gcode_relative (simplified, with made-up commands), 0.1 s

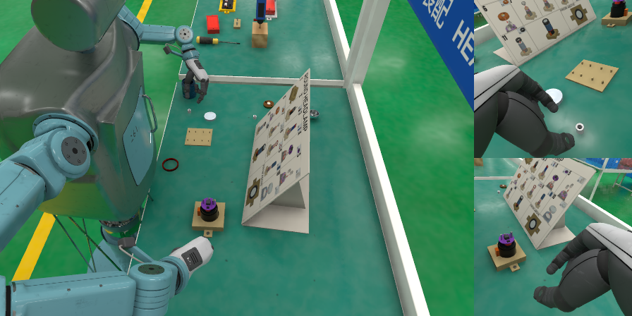R 301 -308 183, -27 40 -88, 83 56 0, 12, tips 16 28 124, 15 66 125, 6 43 74. L 218 386 49, -24 -42 -88, -87 50 0, 22, tips 15 -21 125, 16 -73 125, 6 -43 75. Base. Camera 414 -670 904, -2 67 -75, 100 4 1

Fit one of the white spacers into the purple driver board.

T1 G91 G1 X0.0 Y0.0 Z0.0 A0.0 B0.0 C0.0 S11.6
T2 G91 G1 X-3.3 Y-6.4 Z-4.9 A0.0 B0.0 C0.0 S17.5
T2 M100 (thumb) -0.2 -6.3 0.0
T2 M100 (index) 0.0 4.1 0.0
